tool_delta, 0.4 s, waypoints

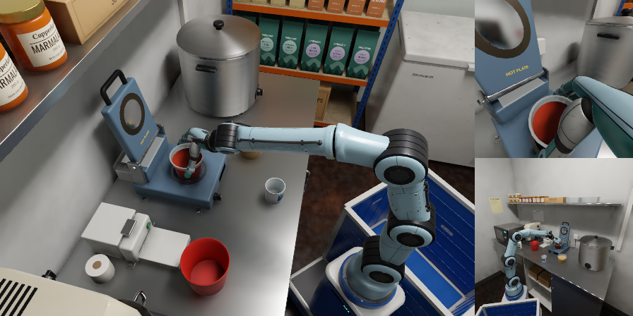R -180 866 740, -50 86 -11, -21 0 98, 114, tips 18 -21 142, 25 120 149, 4 122 149, -15 117 145, -33 113 128. Camera 995, 0 76 65, 100 0 0

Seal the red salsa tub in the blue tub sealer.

R512500480t500492495i500515493m500513494r500519493l501516492
